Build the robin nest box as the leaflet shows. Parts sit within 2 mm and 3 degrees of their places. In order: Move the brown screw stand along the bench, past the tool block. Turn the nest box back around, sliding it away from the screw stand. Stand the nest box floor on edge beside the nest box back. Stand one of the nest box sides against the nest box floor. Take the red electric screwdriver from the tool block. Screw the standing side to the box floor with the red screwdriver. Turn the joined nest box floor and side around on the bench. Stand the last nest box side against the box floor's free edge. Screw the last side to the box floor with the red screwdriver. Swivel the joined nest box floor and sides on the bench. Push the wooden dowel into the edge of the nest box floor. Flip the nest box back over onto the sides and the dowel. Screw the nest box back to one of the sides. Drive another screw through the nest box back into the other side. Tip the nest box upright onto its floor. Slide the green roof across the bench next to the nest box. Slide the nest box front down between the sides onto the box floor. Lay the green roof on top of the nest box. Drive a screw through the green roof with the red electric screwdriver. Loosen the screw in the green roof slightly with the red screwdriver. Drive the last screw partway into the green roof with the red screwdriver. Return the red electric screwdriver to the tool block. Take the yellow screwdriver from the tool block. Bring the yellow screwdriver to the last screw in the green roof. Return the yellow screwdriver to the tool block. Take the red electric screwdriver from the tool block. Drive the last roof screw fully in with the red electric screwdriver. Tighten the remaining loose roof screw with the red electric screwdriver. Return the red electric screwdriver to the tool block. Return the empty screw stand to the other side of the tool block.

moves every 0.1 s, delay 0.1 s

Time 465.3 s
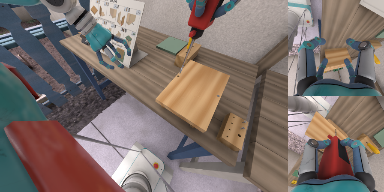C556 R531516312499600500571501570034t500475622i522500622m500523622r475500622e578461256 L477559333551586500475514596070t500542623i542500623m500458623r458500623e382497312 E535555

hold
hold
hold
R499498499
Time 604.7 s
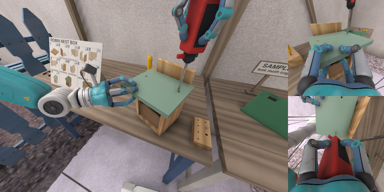C542 R528512308498600500598502518034t500476622i522500622m500523622r474500622e594461277 L493551311597501524518430431018t500518622i519500622m500487622r487500622e386503292 E512542

R501512499 Lt501471481i456498438m502545449r542496442
Lt501471481i456498438m502545449r542496442
Lt501471481i456498438m502545449r542496442
Lt501471480i456498437m502545448r542496441
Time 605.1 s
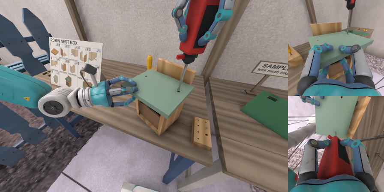C542 R527512308498600500598502519034t500476622i522500622m500523622r474500622e594461277 L493551311597501524518430431018t500518622i519500622m500487622r487500622e386503292 E512542

R502511500 Lt501471480i456498437m502545448r542496441
R502511499 Lt501471481i456498438m502545449r542496442
R502511499 Lt501471481i456498438m502545449r542496442
Lt501471481i456498438m502545449r542496442
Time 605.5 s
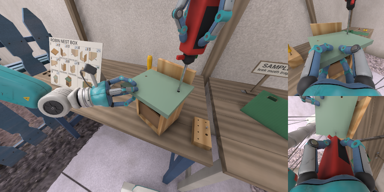C542 R528513308498600500598502519034t500476622i522500622m500523622r475500622e594462277 L493551311597501524518430431018t500518622i519500622m500487622r487500622e386503292 E512542

R501511499 Lt501471481i456498438m502545449r542496442
R501511499 Lt501471481i456498438m502545449r542496442
R501512499 Lt501471480i456498437m502545448r542496441
Lt501471481i456498438m502545449r542496442
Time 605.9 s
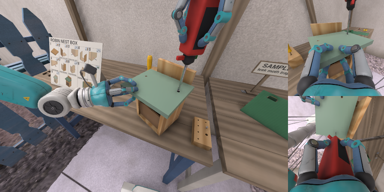C542 R527513308498600500598502519034t500476622i522500622m500523622r474500622e594462277 L493551312597501524518430431018t500518622i519500622m500487622r487500622e386503292 E512542

Lt501471481i456498438m502545449r542496442
Lt501471481i456498438m502545449r542496442
Lt501471481i456498438m502545449r542496442
Lt501471481i456498438m502545449r542496442
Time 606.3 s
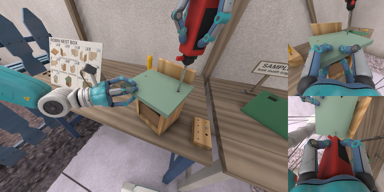C542 R527513308498600500598502519034t500476622i522500622m500523622r474500622e594462277 L493551312597501524518430431018t500518622i519500622m500487622r487500622e386503292 E512542

R502512499 Lt501471481i456498438m502545449r542496442
Lt501471480i456498437m502545449r542496441
Lt501471480i456498437m502545449r542496441
Lt501471480i456498437m502545449r542496441
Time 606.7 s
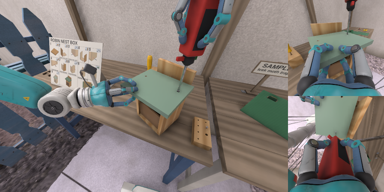C542 R528513308498600500598502519034t500476622i522500622m500523622r474500622e594462277 L493551312597501524518430431018t500518622i519500622m500487622r487500622e386503292 E512542

Lt501471481i456498438m502545449r542496442
R502512500 Lt501471481i456498438m502545449r542496442
Lt501471480i456498437m502545448r542496441
Li456498438m502545449r542496442
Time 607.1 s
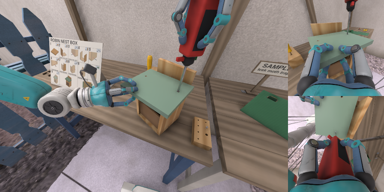C542 R528514308498600500598502519034t500476622i522500622m500523622r474500622e594462277 L493551312597501524518430431018t500518622i519500622m500487622r487500622e386503292 E512542

R501512499 Lt501471480i456498437m502545449r542496441
Lt501471481i456498438m502545449r542496442
Lt501471481i456498438m502545449r542496442
Lt501471480i456498437m502545448r542496441
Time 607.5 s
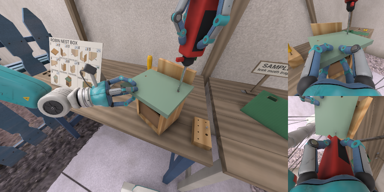C542 R527514308498600500598502519034t500476622i522500622m500523622r474500622e594462277 L493551312597501524518430431018t500518622i519500622m500487622r487500622e386503292 E512542

Lt501471480i456498437m502545448r542496441
R502512499 Lt501471480i456498437m502545447r542496441
Lt501471480i456498437m502545447r542496441
Lt501471481i456498438m502545448r542496442
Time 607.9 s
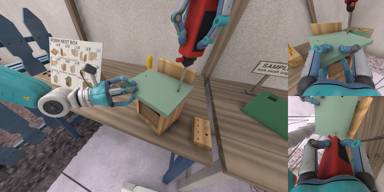C542 R528514308498600500598502519034t500476622i522500622m500523622r474500622e594462277 L493551312597501524518430431018t500518622i519500622m500487622r487500622e386503292 E512542

Lt501471480i456498437m502545447r542496441
Li456498438m502545446r542496442
Li456498438m502545447r542496442
R502512499 Li456498438m502545447r542496442
Lt501471481i456498438m502545447r542496442
Lt501471481i456498438m502545447r542496442
Lt501471481i456498438m502545447r542496442
Lt501471481i456498438m502545447r542496442
